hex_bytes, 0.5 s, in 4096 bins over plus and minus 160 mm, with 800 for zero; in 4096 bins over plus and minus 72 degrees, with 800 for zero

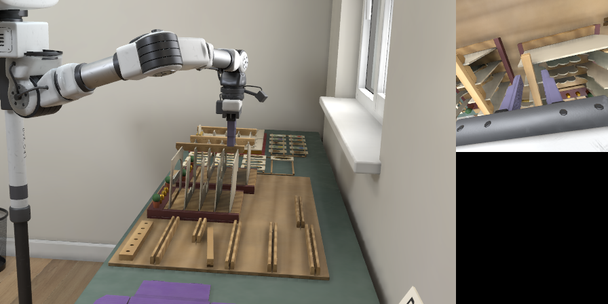R 21 339 1679, 1 100 0, -8 0 -100, 32. Base. Camera 526, 1 22 98, 100 -3 0

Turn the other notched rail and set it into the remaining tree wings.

7FACC57A28017F79C2B4A800800800
